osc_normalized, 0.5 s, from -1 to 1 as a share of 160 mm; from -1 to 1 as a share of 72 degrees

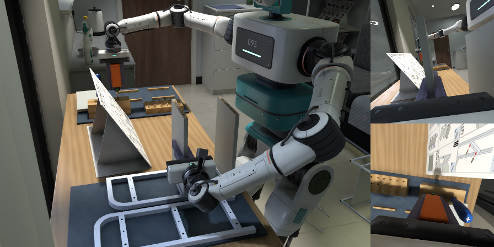R 461 -583 145, 0 0 -100, 98 -17 0, 42. L 430 53 159, -16 -99 3, -99 16 -1, 12. Base. Camera 797 914 675, -37 -82 -43, -91 41 0

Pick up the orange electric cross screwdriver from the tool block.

[-0.069, -0.008, 0.406, 0.097, -0.003, 0.010, 0.50, 0.170, -0.091, 0.551, -0.027, -0.281, 0.018, 1.00, 0.000, 0.000, 0.000]
